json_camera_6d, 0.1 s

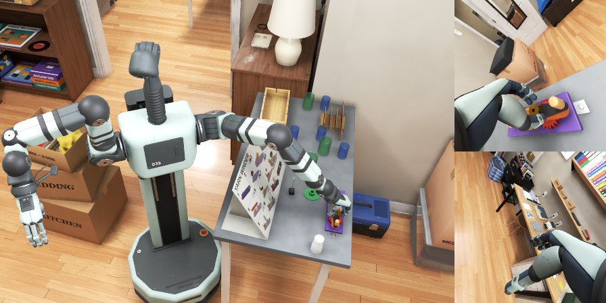R -531 220 1149, -1 71 71, 33 67 -66, 81, tips 13 -10 103, 18 89 104, 3 90 105, -11 90 102. L 452 250 1613, -3 69 73, -97 14 -18, 29, tips 13 -17 104, 20 -58 105, 5 -58 104, -8 -35 50. Base. Camera 1382, 1 -71 -71
{"right": {"position": [-0.531, 0.220, 1.149], "rotation": [0.942, -0.228, 0.245, 0.335, 0.671, -0.662], "gripper": 0.081, "thumb": [0.013, -0.010, 0.103], "index": [0.018, 0.089, 0.104], "middle": [0.003, 0.090, 0.105], "ring": [-0.011, 0.090, 0.102]}, "left": {"position": [0.452, 0.250, 1.613], "rotation": [0.227, 0.713, -0.664, -0.973, 0.143, -0.180], "gripper": 0.029, "thumb": [0.013, -0.017, 0.104], "index": [0.020, -0.058, 0.105], "middle": [0.005, -0.058, 0.104], "ring": [-0.008, -0.035, 0.050]}, "base": [0.000, 0.000, 0.000]}

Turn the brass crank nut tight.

{"right": {"position": [-0.531, 0.220, 1.149], "rotation": [0.942, -0.229, 0.245, 0.335, 0.671, -0.661], "gripper": 0.081, "thumb": [0.013, -0.010, 0.103], "index": [0.018, 0.089, 0.104], "middle": [0.003, 0.090, 0.105], "ring": [-0.011, 0.090, 0.102]}, "left": {"position": [0.451, 0.249, 1.615], "rotation": [0.668, 0.559, -0.491, -0.743, 0.470, -0.476], "gripper": 0.029, "thumb": [0.013, -0.018, 0.104], "index": [0.020, -0.059, 0.105], "middle": [0.005, -0.059, 0.105], "ring": [-0.008, -0.034, 0.054]}, "base": [0.000, 0.000, 0.000]}
